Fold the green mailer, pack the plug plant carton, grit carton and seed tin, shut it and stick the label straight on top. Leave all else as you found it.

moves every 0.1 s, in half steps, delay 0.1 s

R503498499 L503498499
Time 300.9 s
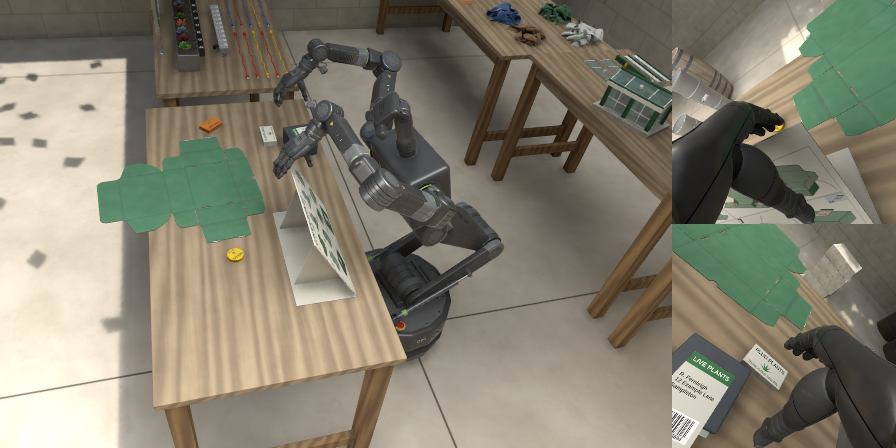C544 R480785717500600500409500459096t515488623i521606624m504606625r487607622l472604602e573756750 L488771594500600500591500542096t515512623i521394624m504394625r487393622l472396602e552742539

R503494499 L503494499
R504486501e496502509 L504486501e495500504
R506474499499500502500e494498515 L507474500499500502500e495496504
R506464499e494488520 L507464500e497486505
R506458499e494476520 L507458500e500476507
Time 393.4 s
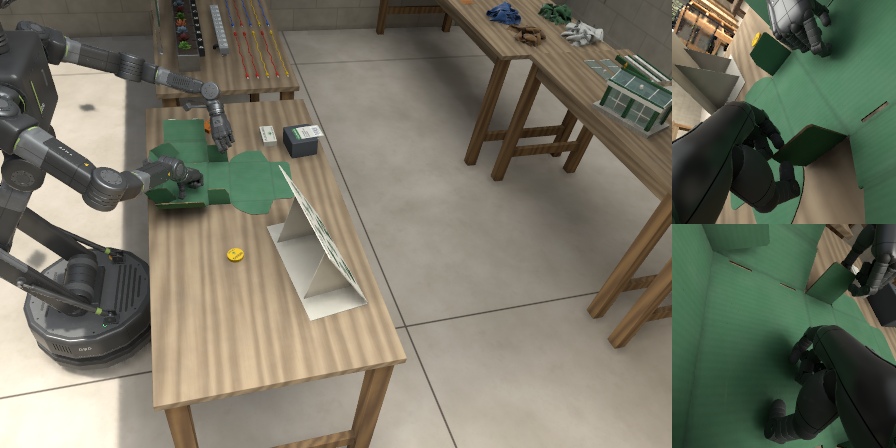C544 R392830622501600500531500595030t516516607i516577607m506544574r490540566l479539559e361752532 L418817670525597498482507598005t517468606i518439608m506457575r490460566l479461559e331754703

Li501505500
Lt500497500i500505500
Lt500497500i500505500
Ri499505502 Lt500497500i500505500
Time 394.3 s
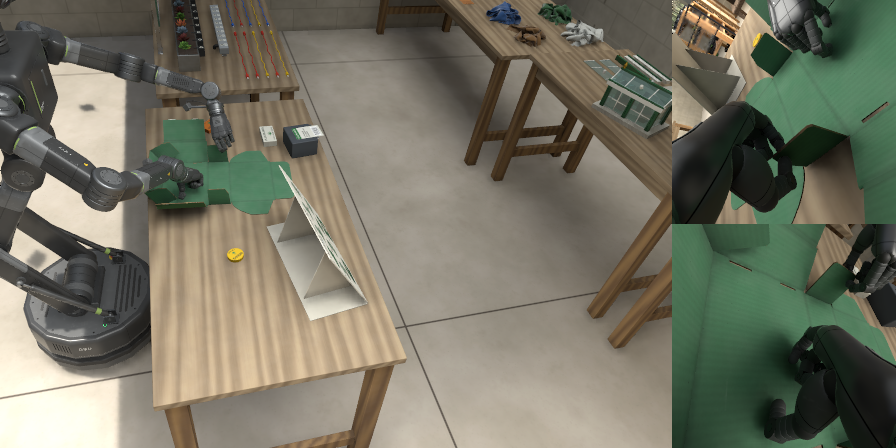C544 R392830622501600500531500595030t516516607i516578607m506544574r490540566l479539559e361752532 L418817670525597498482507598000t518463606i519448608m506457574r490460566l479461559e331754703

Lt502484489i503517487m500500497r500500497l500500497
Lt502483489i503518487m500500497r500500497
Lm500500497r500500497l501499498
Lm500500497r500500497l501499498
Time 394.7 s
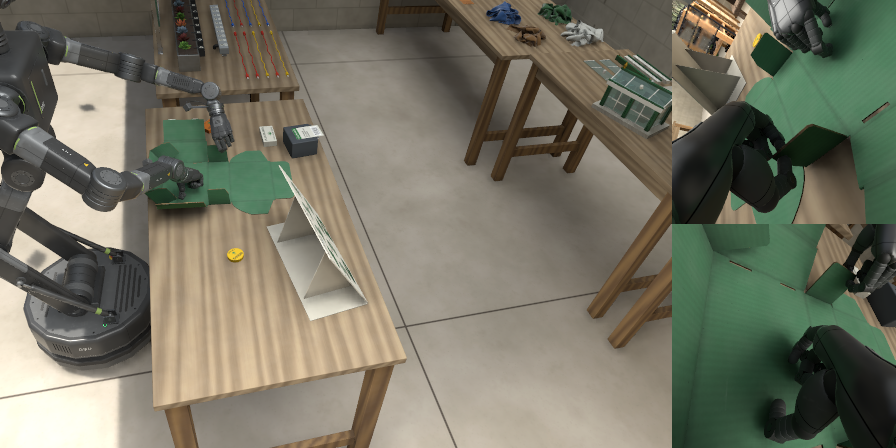C544 R392830622501600500531500595029t516516607i516578607m506544574r490540566l479539559e361752532 L418817670525597498482507598000t518462606i520448608m506457570r490460562l479461556e331754703

Lm500500497r500500497l501499498
Rt505498500
L492494497507500500500m500500497r500499497l500500498
L479482488516500499500
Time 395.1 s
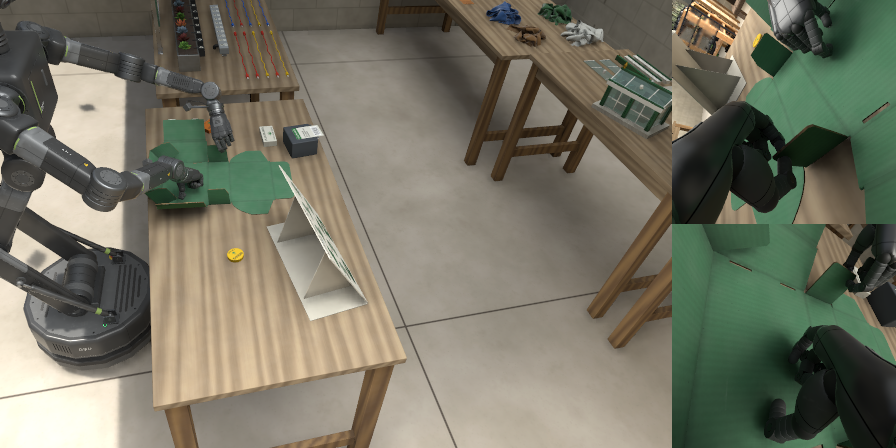C544 R392831622501600500531500595029t516517607i516578607m506544574r490540566l479539559e361752532 L418816670525597499482505598000t518462606i519448608m506457566r491460559l479460553e330754704

L464476485516500494500e468488553
R493528495499500502500 L452478489509500487500t503482488m500499498r499499498l500499499
Rt504497501i498503503 L447484492506498477500
Rt503497501 L445488489508496471500
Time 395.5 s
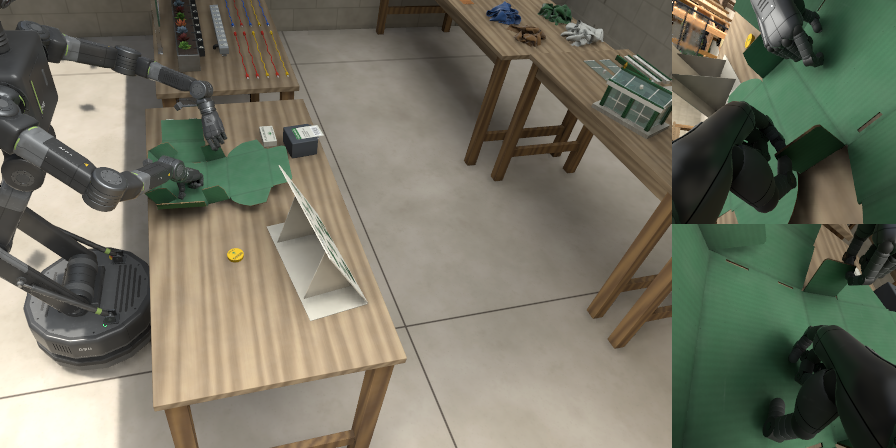C544 R392831622501600500531499595030t518516607i516579607m506544574r490540566l479539559e361752532 L410812668534594508481498598000t518462606i519449609m507456564r490459557l479459552e322753715

Ri498502503 L443494480513492475500
Rt502498500 L443504473519484484500m500499499r500498499l500500499
Rt501498500 L451510469515476493500
Rt500498500i499502502 L456518469508472503500
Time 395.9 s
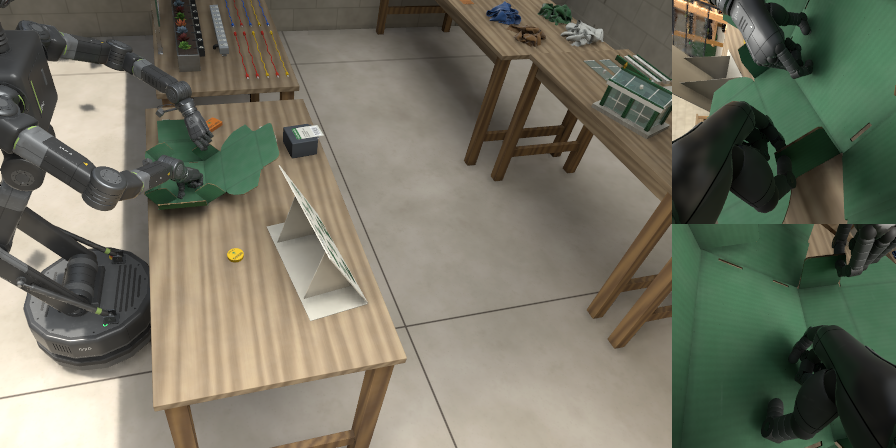C544 R392830623501600501531499595031t519516607i516578608m506544574r490540566l479539559e361752532 L401811665545587522470491595000t517462606i519448609m506455563r490457556l478459551e313754722

L459524479498478511500
Rt499498501i499501502 L460528487489488512500
L462532498485502511500
Rt498499500 L464536507485516507500t502483490i504518485
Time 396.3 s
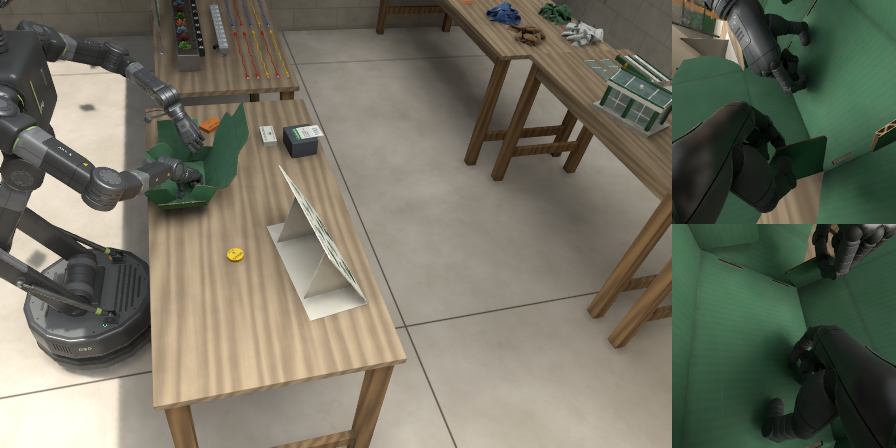C544 R392830623501600501531499595030t518516607i516579608m506544574r490540566l479539559e360752532 L393813661538590521462495592000t518462605i519448609m507455563r490457556l478459551e309757723

L469536513490526500500
Rt497499500i499500501 L477534516497530491500
L488530514503524482500
L496528509504512476500
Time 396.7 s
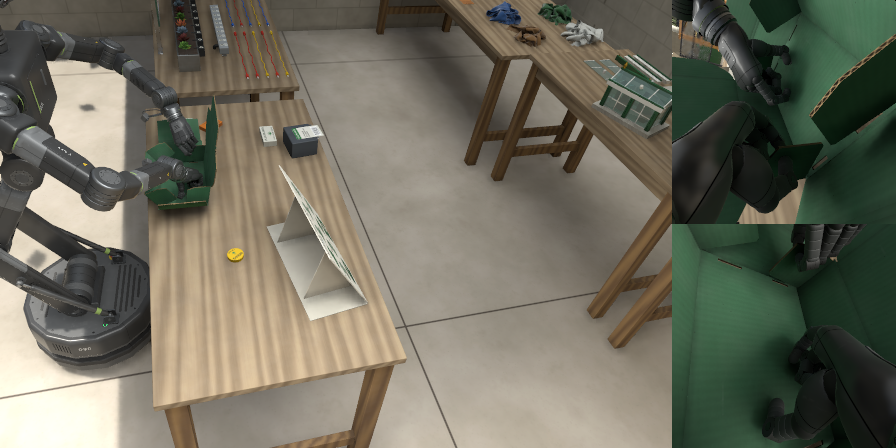C544 R392830623501600501532499595030t518516607i516579608m506544574r490540566l479539559e360752532 L388817663546588511478500598000t519463606i519449607m507455563r490457556l478459551e304755727

R497522491i499499501 L501522503505504479500
R497508491t497498500 Li504516488
R498476492e506480487
R499434494i499497501e512460479 L507512505500500500500e504496501
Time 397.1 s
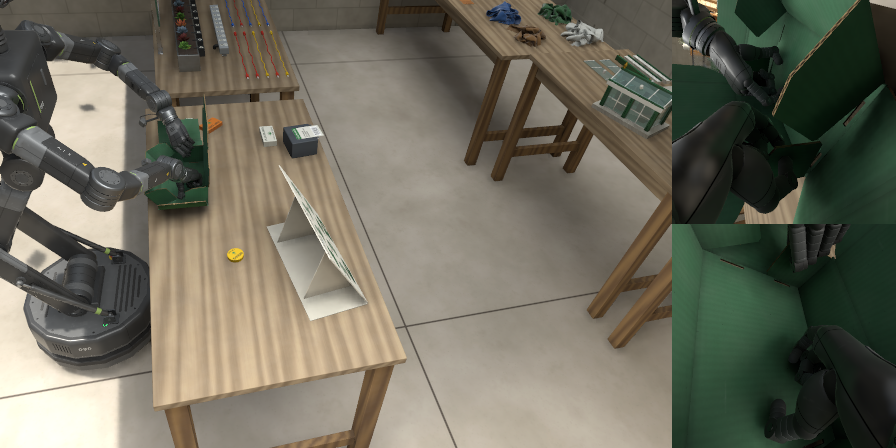C544 R391829621500600500531500595031t515515607i516579609m506544574r490540566l479539559e361751531 L388819664555583512480500598000t518463606i519449607m507455562r490457556l478459551e301757728

R503420499t501501500i500498500 Lt502481488
R500452500i500499499
hold
hold
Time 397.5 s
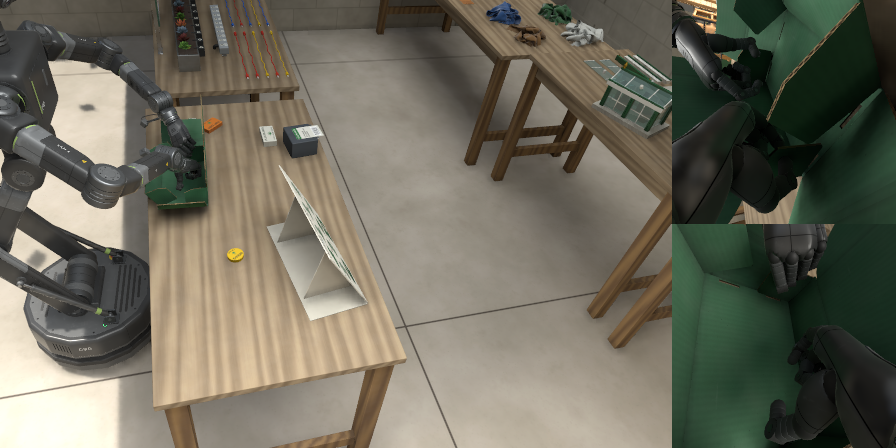C544 R391819621500600500531500595029t516516607i516577608m506544574r490540566l479539559e362746528 L389819664555583511480500598000t518463606i519449607m507455562r490457556l478459551e301756728

R500498500
R500492500501502498500t500502499i500497499
R501466498506512495500t501505499i501495499
R501440498511524491500i501495500
R490430500515532489500t501505500i501496500
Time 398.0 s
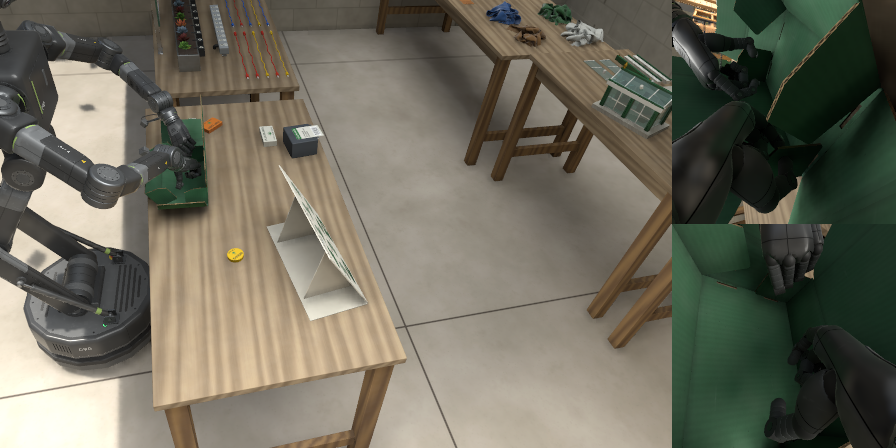C544 R392815621503600502536497593025t516519606i517574607m506544574r490540566l479539559e361745525 L389819664555583511480500598000t518463606i519449607m507455562r490457556l478459551e301756728

R474440506515532489500
R457462514515532489500i500499500
R444484522515532489500t500498500i500499500
R434498525516534487500t500501499i501495499m500500498r500501498l500500499
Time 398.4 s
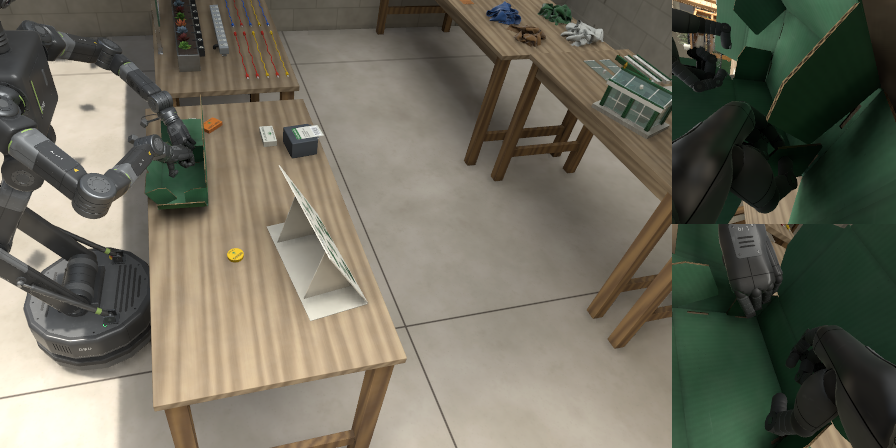C544 R386805623512599511555484582020t517523606i517571607m506544574r490540566l479539559e355754521 L389819664555583511480500598000t518463606i519449607m507455562r490457556l478459551e301756728

R433500527516534487500t500501500i499500500m501500500r500501500l500500501
R431500526515534486500t500503499i500497499m500500499r500500499l501500500e455576530
R433500527515532486500t500500501i499502501m500500501r500500501l501500501
R432500524515532486500
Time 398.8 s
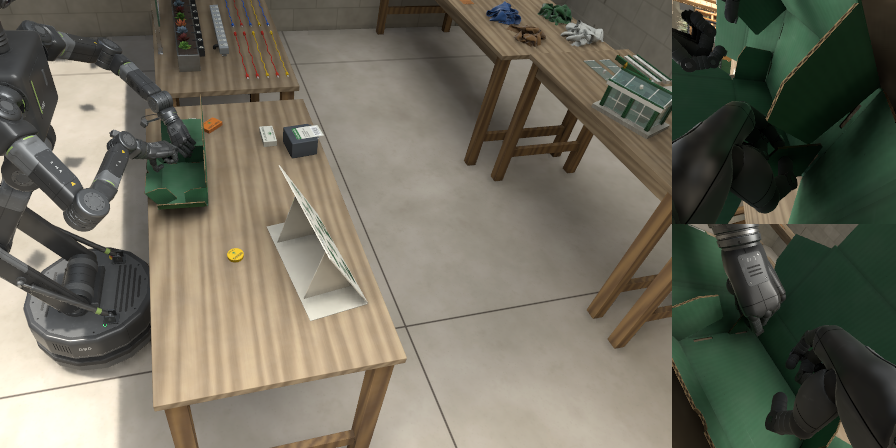C544 R373804629524595518571470564017t517524606i517568607m506544574r490540565l479539559e345770526 L389819664555583511480500598000t518463606i519449607m507455562r490457556l478459551e301756728

R432502524515530489500
R426508529510522492500i500501500
R427522532505512496500e456548550
R465552527e473526528
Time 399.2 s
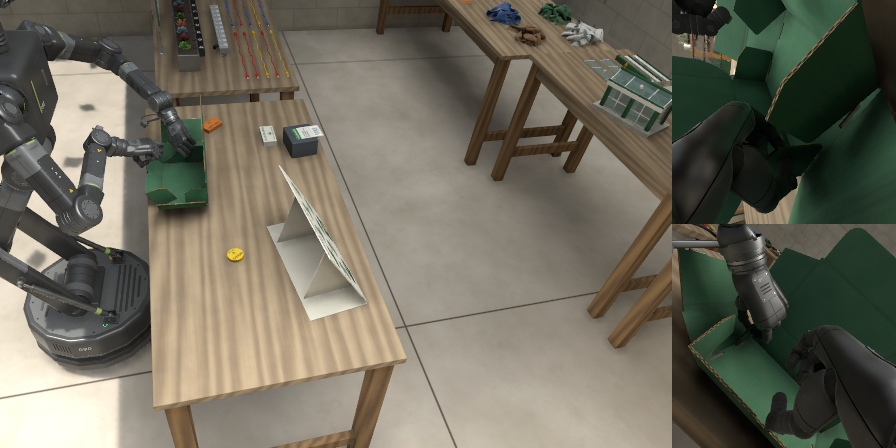C544 R358806634534592521579460547019t517523607i517570608m506544574r490540566l479539560e334783536 L389819664555583511480500598000t518463606i519449607m507455562r490457556l478459551e301756728

R513574516497500501500e493508510
R548548509491500513500e521490512 Lt502481487i504516489
R559504509485500526500e546476525 L499506497501500498500
R561482510483500532500e558468533 L497506498505496486500
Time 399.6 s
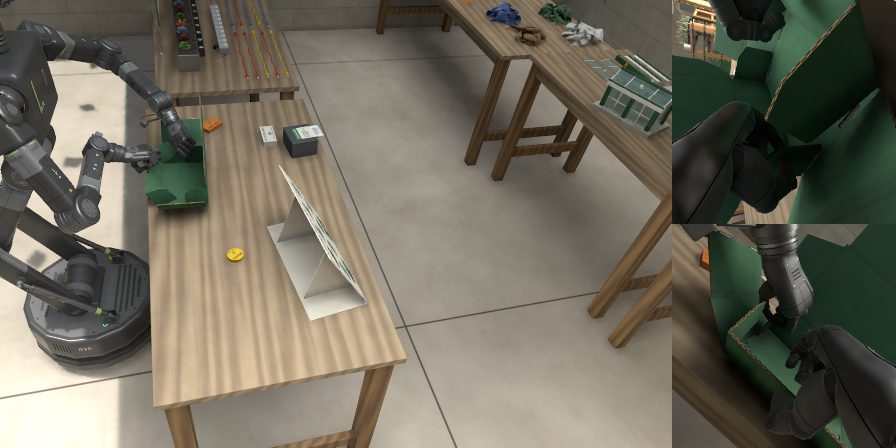C544 R361816638529594517581466547019t517523607i517570608m506544574r490540566l479539560e337782539 L388819664555583511480500598000t518463606i519449607m507455562r490457556l478459551e301757728

R552488509483498532500t500501499 L491508499507492473500
R530492506489498519500 L488506496508490464500
L488504496508490460500
L491502496510492461500
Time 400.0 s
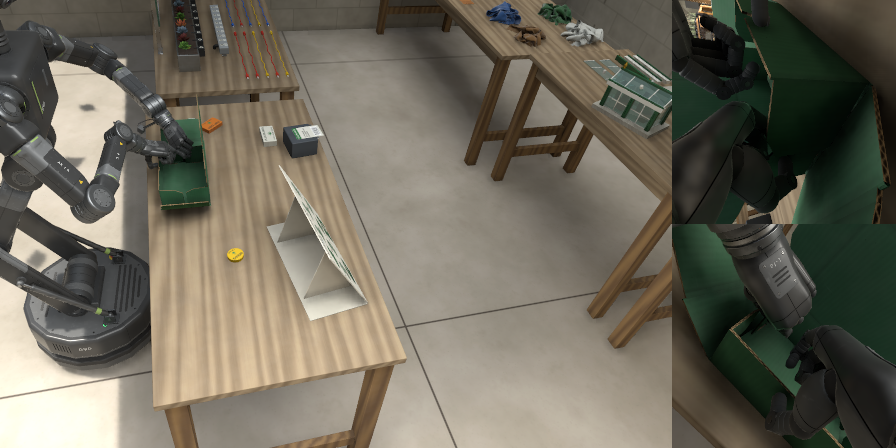C544 R369814639512599507585486551019t517523607i517570608m506544574r490540566l479539560e344778544 L388820664569570518475500597000t518463607i519449608m507455562r490457556l478459551e290767725

R498498499500500500500 L492500494510494461500
L496498495510494461500
R499494497500498500500 L498498496511494464500
R496470488503486499500 L498500496510496475500
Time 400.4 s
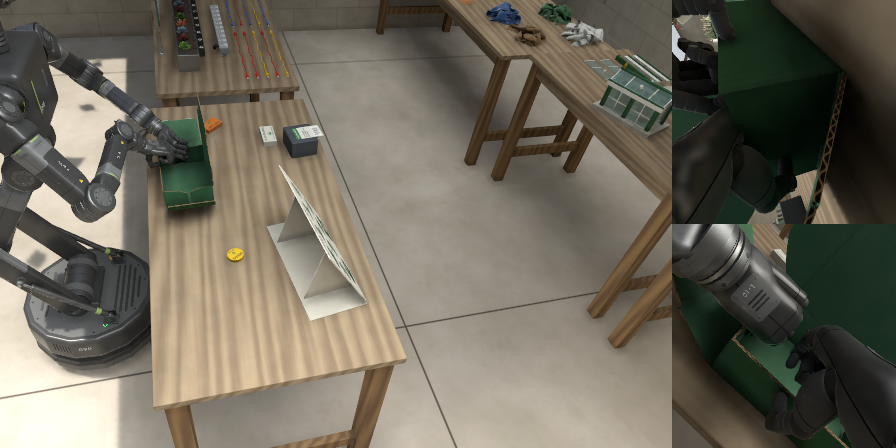C544 R369814639512599507585486551019t517523606i517570608m506544574r490540566l479539560e344777544 L388818664584548525471501596000t518463607i519449608m506455562r490457556l478459551e277779716

R495446475503474499500
R505436465501466498500
R516440460501464498500 L498510499502500494500
R526446455503464499500
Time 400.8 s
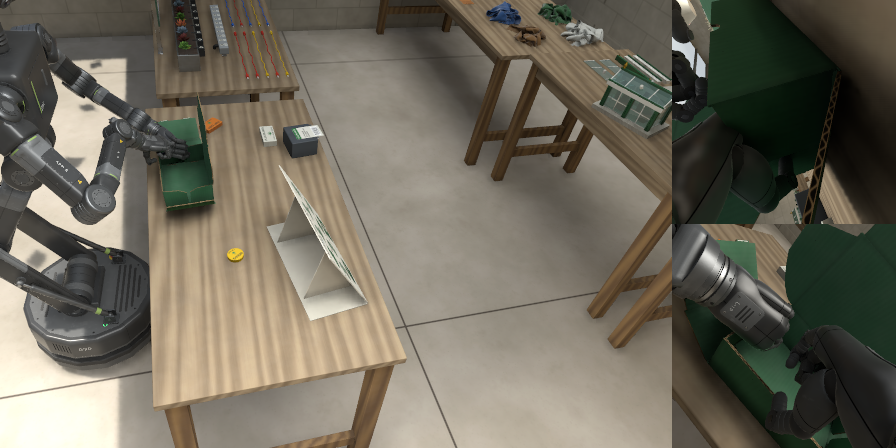C544 R369804635512599511574484565019t517524606i517570608m506544574r490540566l479539560e349769533 L388817664586544527470500595000t519463607i519450608m506455562r490457556l478459551e276780714

R529452452503464499500e521428420
R530460446503464499500
R528468439503464499500
R528478434503464499500
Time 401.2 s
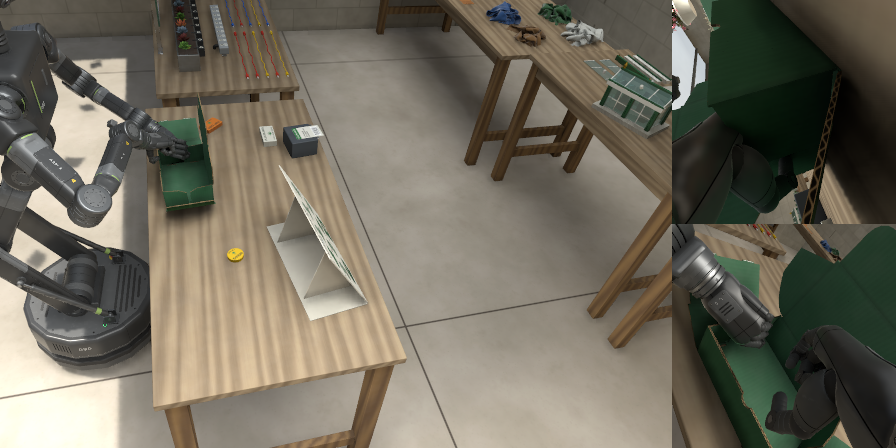C544 R374795625509598515555483582019t517524606i517570608m506544574r490540566l479539560e352755516 L388817663586544527470500595000t519463607i519450608m506455562r490457556l478459551e276780714

R527482433503466499500
R528484432503466499500
R528486432503464499500
R527486433503464499500
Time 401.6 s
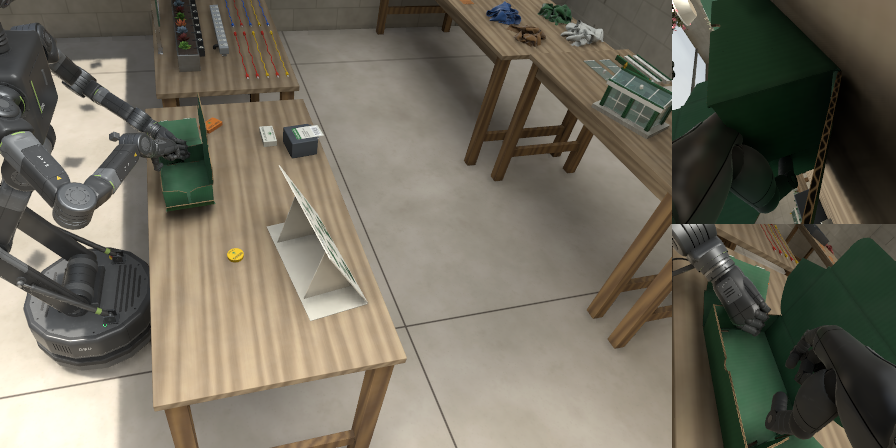C544 R380791611506598519533480592019t517524606i517570608m506544574r490540566l479539560e349741503 L388817663586544527470500595000t519463607i519450608m506455562r490457556l478459551e276780714

R524486437503466499500
R516488460501478498500 Lt501480486
hold
hold
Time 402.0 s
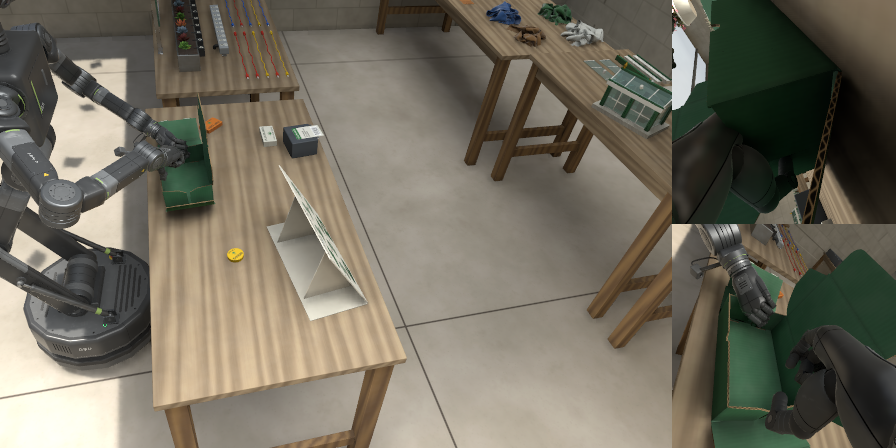C544 R385789600504598521515479597019t517524606i517570608m506544574r490540566l479539560e347737499 L388817663586544527470500595000t519463607i519450608m506455562r490457556l478459551e276780714

hold
hold
R497500501
R494498501
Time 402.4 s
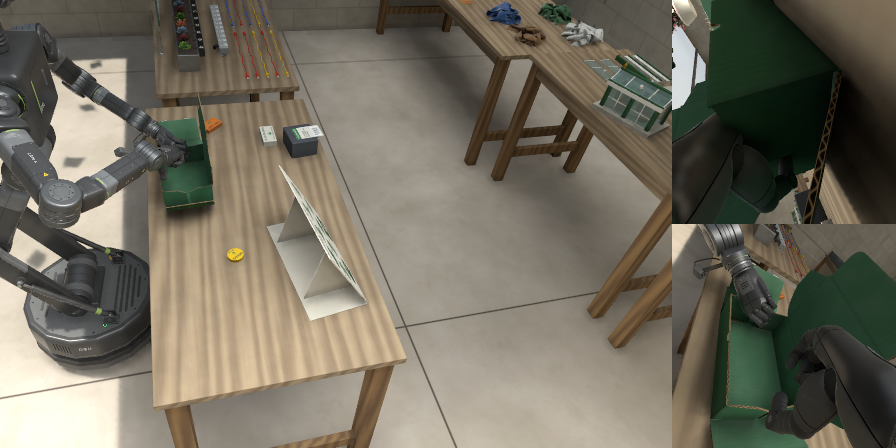C544 R384789601503598521514479597019t517524606i517570608m506544574r490540566l479539560e347737499 L388817663586544527470500595000t519463607i519449608m506455562r490457556l478459551e276780714

hold
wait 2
Rt500499502i500501502m500500501
Rt501494509i499508511m499501512r500500503l500499501
Rt502482517i501522517m498512533r499501525l501497513
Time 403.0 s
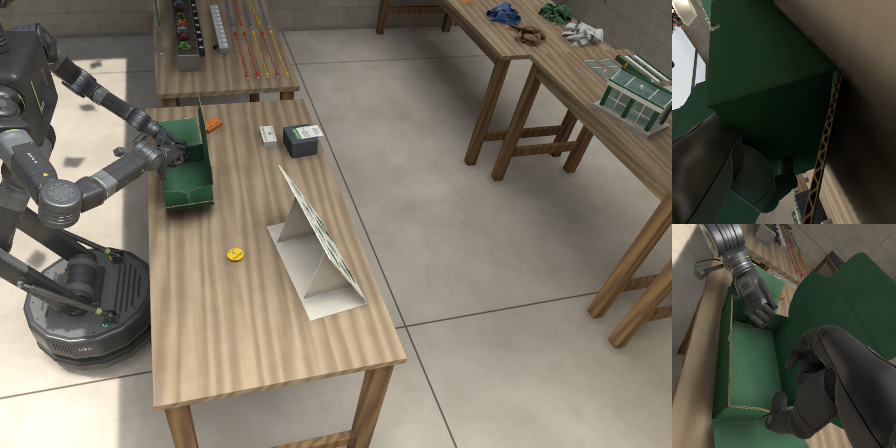C544 R384789601503598521514479597021t517522609i517573611m506543577r490540567l479539560e347737499 L388817663586544527470500595000t519463607i519449608m506455562r490457556l478459551e276780714

Rt500472516i503529514m498541547r497527551l499509537
Rt499471508i504523506m499554539r497555551l494540547
Rt497482501i504511500m500546518r498564530l491566529
Ri502506499m500525503l491556507
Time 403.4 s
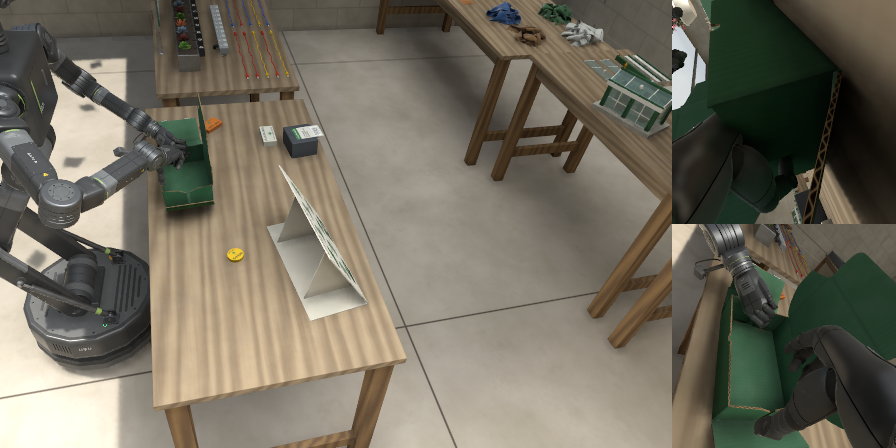C544 R384789601503598521514479597091t517491624i520602625m504593626r487587623l474572609e347737499 L388817663586544527470500595000t519463607i519449608m506455562r490457556l478459551e276780714

Rt498496499m500514499r501517498l498531493
Rr500506499l501510496
R507498490504500501500t500509501i500490501m500492500r500495500l502481505
R520494470512498501500t500516501i500484501m500488500r500489500l501485506
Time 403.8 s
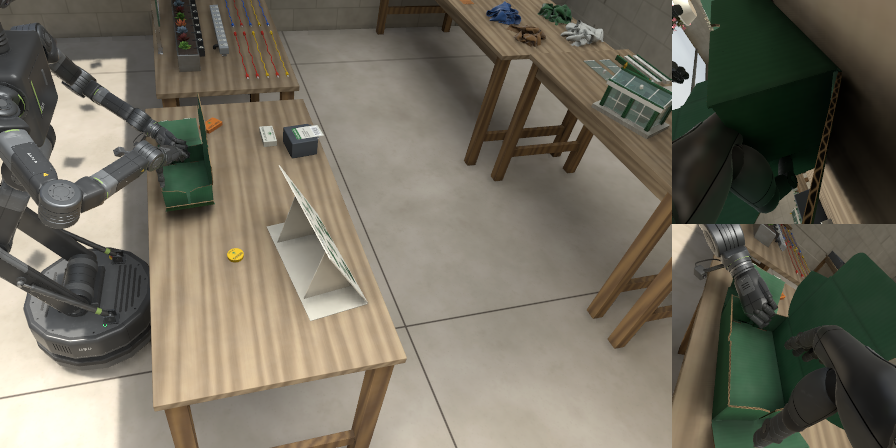C544 R384789600503598522514478597096t515489623i521604625m504604625r487604622l472600604e346737498 L388817663586544527470500595000t519463607i519449608m506455562r490457556l478459551e276780714

R530494453514498500500t500513501i500486501m500488500l501495503
R533492445517498500500t500511500i500489500m500490500r500489500l501502501
R529494444517498500500t500512500i500488500m500488500r500488500l500496501
R525496442518500498500t500513500i500489500m500488500r500488500l500488501
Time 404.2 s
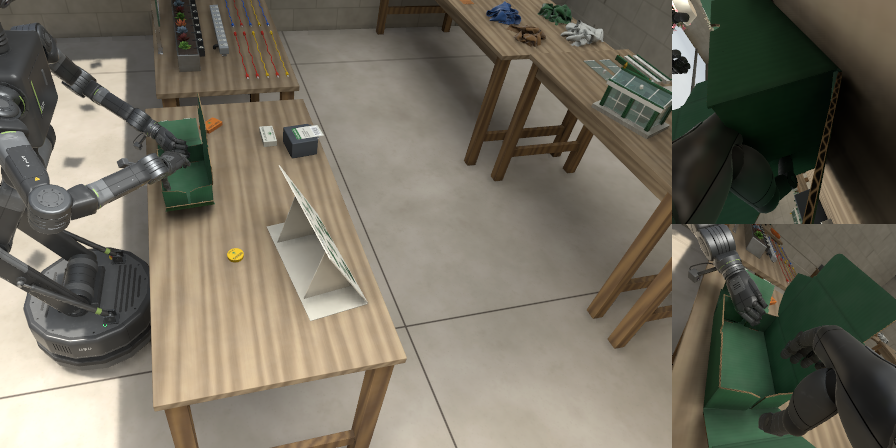C544 R390787590503594533513467594065t515507625i521586626m504588625r487589622l473590609e340738493 L388817663586544527470500595000t519463607i519449608m506455562r490457556l478459551e276780714

R520498443518498498500t500511500i500495500m500489500r500488500l500488500
R516500438517498500500t500508500i500496500m500498500r500493500l500494500
R512504440517498500500t500499500m500498500r500499500l500499500e473504483
R510508439516498499500t500500499i500498500m500499500r500498500l500499500e476504486
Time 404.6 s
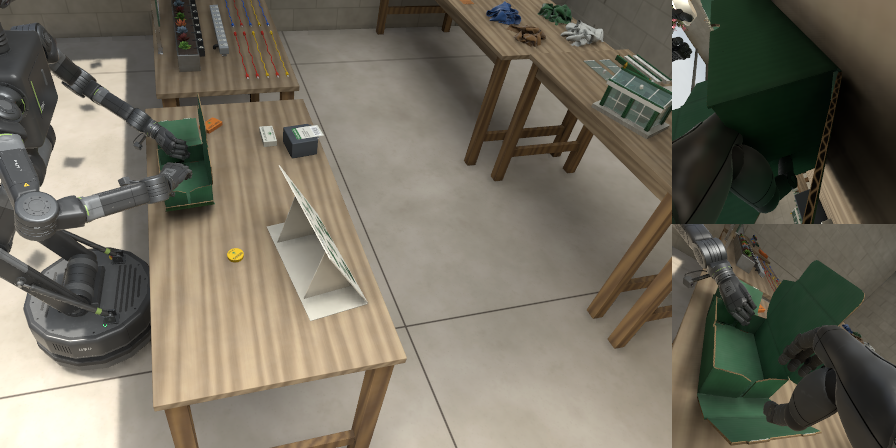C544 R394787578503590544512456589047t515517625i521578625m504580625r487578622l472580609e333740489 L388817663586544527470500595000t519463607i519449608m506455562r490457556l478459551e276780714

R511514442516498499500t501512498i500493499m500494499l500499500e480510491
R511522445517498500500t500501500i500499500m500498500r500498500e483516496
R512530447517498500500t500506500i500496500m500498500e488528504
R512536455517498500500t499494501i500502500m500501500e489542512
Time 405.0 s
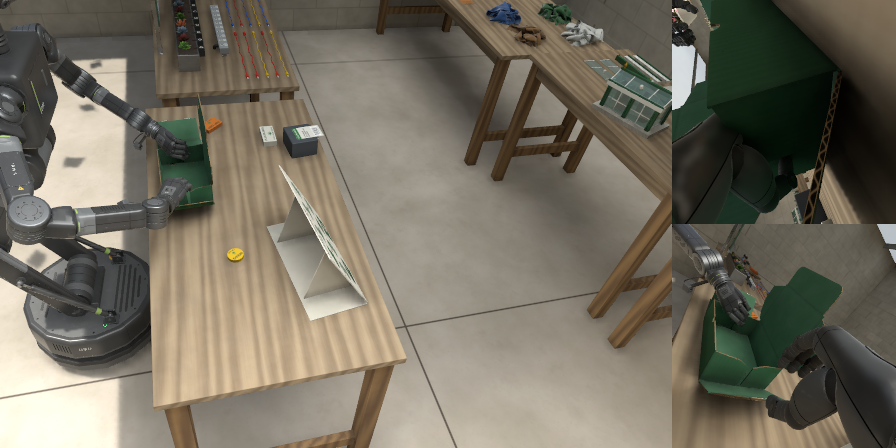C544 R397791567503583555511445583040t515521624i521575625m504576625r488577622l472579609e330743488 L388817663586544527470500595000t519463607i519449608m506455562r490457556l478459551e276780714

R511544459517498500500e490556522
R512548465517498500500e494564533
R513554475514500500500e500568542
R513556492514500500500e509564550
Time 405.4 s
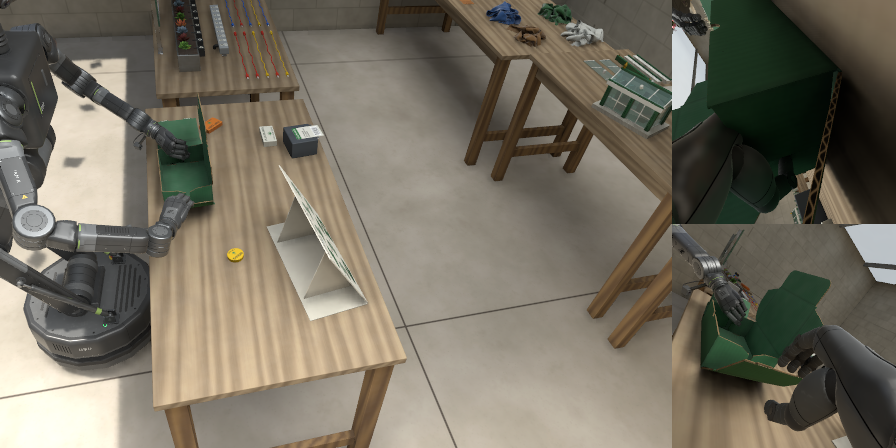C544 R399801559502576565510435575044t515517624i521576625m504577625r487577622l472579609e329756494 L388817663586544527470500595000t519463607i519449608m506455562r490457556l478459551e276780714

R510556514514498500500e514564558
R509548533516498499500e516560562
R507542543516498499500e517550560
R506538548516498499500e517544563
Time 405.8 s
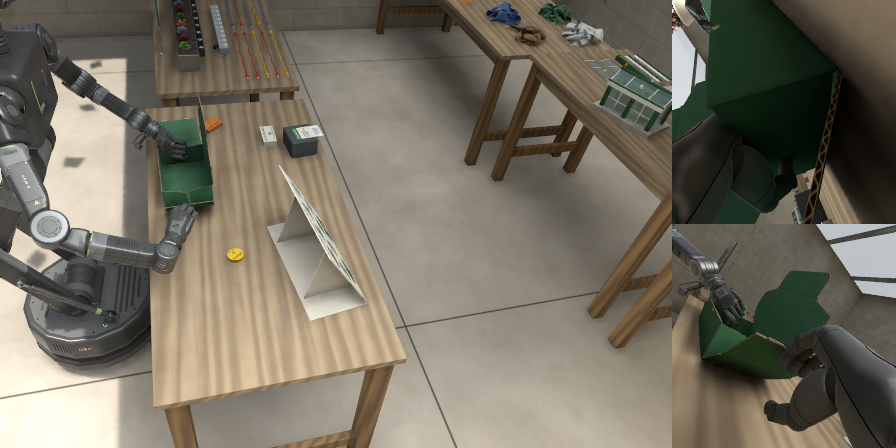C544 R401811564502568574509427567044t515517624i521576625m504577625r487577622l472579609e332768507 L388817663586544527470500595000t519463607i519449608m506455562r490457556l478459551e276780714

R504528539510498500500e514534553
R501514523504500501500e505516528
hold
Lt500480485
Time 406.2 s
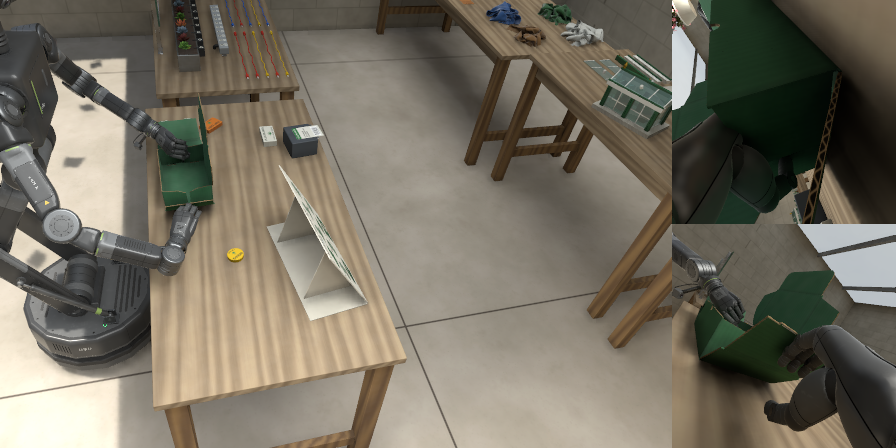C544 R401815569501564577509423563044t515517624i521576625m504577625r487577622l472579609e333772514 L388817663586544527470500595000t519463607i519449608m506455562r490457556l478459551e276780714

hold
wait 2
R502498501
R503498499
hold
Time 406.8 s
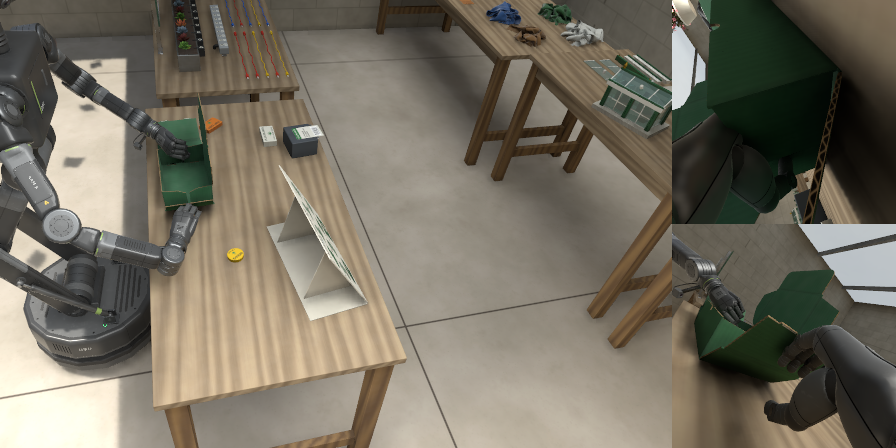C544 R402815569501564577509423564044t515517624i521576625m504577625r487577622l472579609e334772514 L388817663586544527470500595000t518463607i519449608m506455562r490457556l478459551e276780714

hold
hold
R503490517500496500500
R507482532500492500500
R505472542500486500500
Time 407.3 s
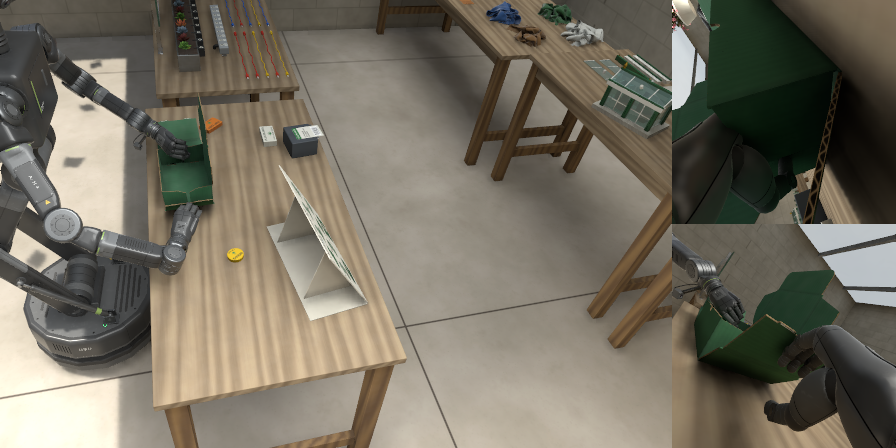C544 R402813572499564577507423564044t515517624i521576625m504577625r487577622l472579609e335772515 L388817663586544527470500595000t518463607i519449608m506455562r490457556l478459551e276780714

R499470540500482500500
R495464543500478500500
R493466546500478500500
R487468564504476501500
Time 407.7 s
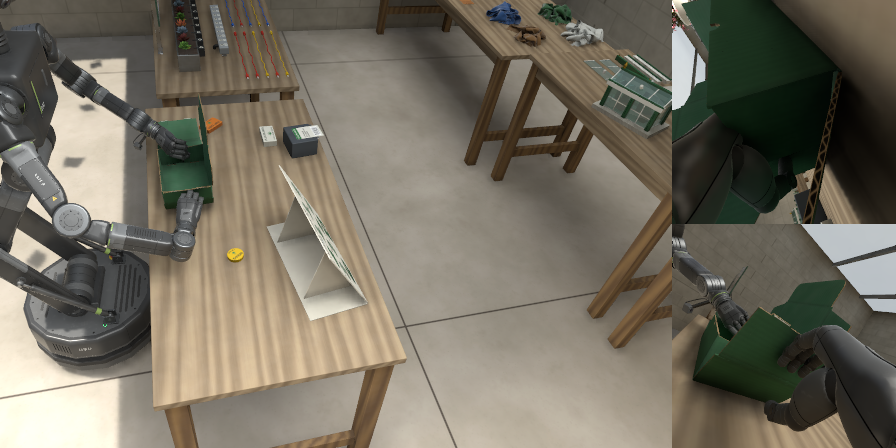C544 R401807581488564576498423564044t515517624i521576625m504576625r488577622l472579609e340770519 L388818663586544527470500595000t518463607i519449608m506455562r490457556l478459551e276780714

R483474581506476499500
R482484592498474499500
R484496586488474496500e537488545
R483508574477478494500
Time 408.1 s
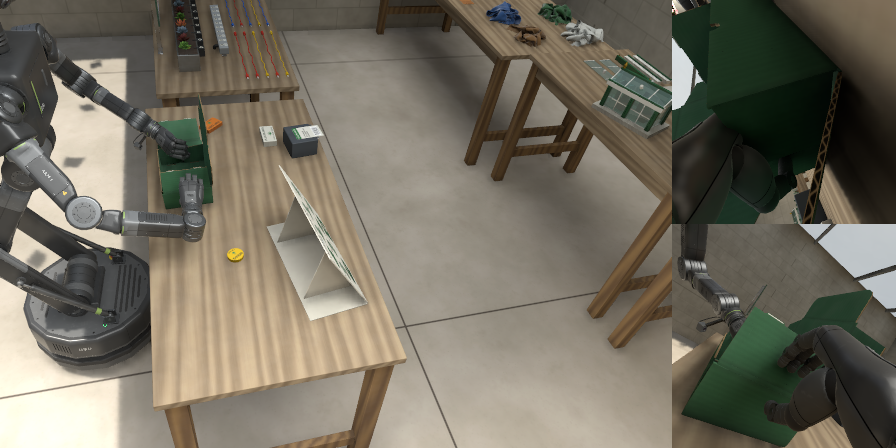C544 R397804597476565572486424563044t515517624i521576625m504577625r487577622l472579609e346770528 L388818663586544527470500595000t518463607i519449608m506455562r490457556l478459551e276780714

R483516556470488491500i500501501
R486520539465494488500
R487524525460498487500m500503502
R491524516460498487500m500503502
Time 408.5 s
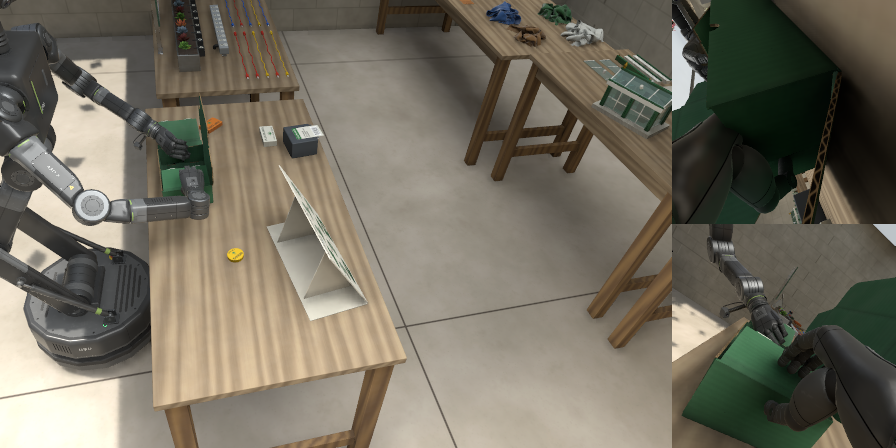C544 R395808605477582553476442578044t515517624i521577626m504575624r487577622l472579609e349767529 L388818663586544527470500595000t518463607i519449608m506455562r490457556l478459551e276780714

R494522513460498487500m500502502
R498520511460498487500
R496522509460498487500
R496522509461498486500
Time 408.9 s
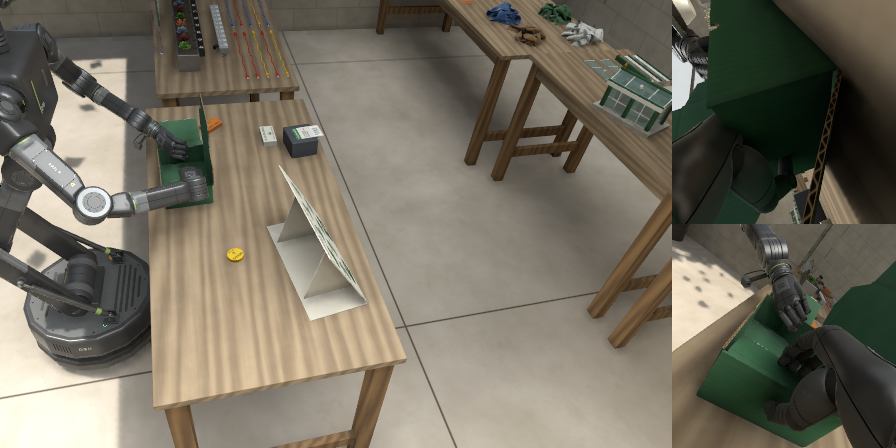C544 R394813607484595528471468590046t515517624i521577626m504578626r487577622l472579609e351764528 L388818663586544527470500595000t518463607i519449608m506455562r490457556l478459551e276780714

R496522509463498487500t500503500i500498500r500497500l500497500e521476505
R499518502468498490500t500505500m500499499r500495500l500495500e520478506
R501514496476498493500t500505500r500495500
R501510491485500494500t501507499i500495499m500497499r500496500l500496500
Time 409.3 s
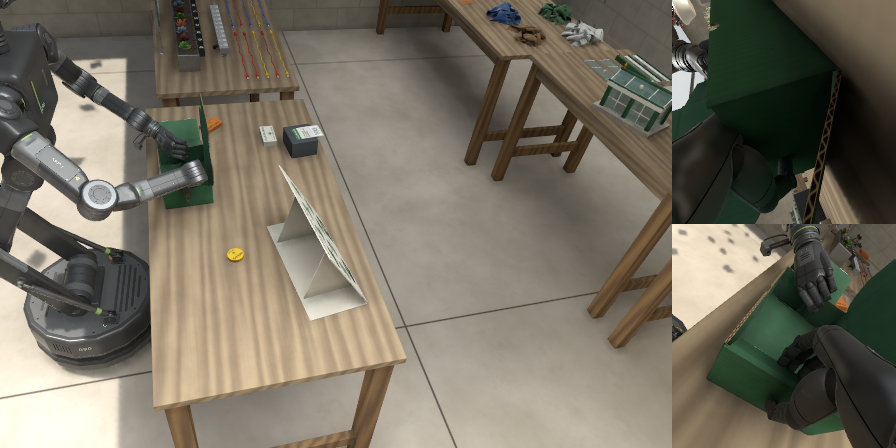C544 R394817606492599506468492594041t515521625i521576626m504577625r487573622l472574609e355760529 L388818663586544527470500595000t518463607i519449609m506455562r490457556l478459551e276781714

R501510491489500495500r500499500
R502506489491500496500t501505499i500494499m500496500r500499500l500497500
R502504489m500497500r500499500
R502502489496500499500t500503500m500497500l500498500
